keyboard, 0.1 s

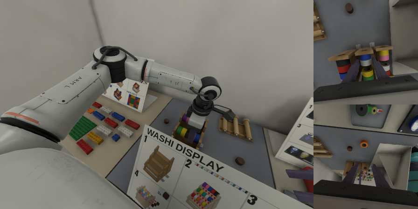R 397 361 86, -63 71 32, -52 -8 -85, 50. L 167 426 290, 3 100 3, -52 4 -85, 50. Base. Camera 515, 0 63 77, 100 0 0

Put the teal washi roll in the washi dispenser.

L> r8
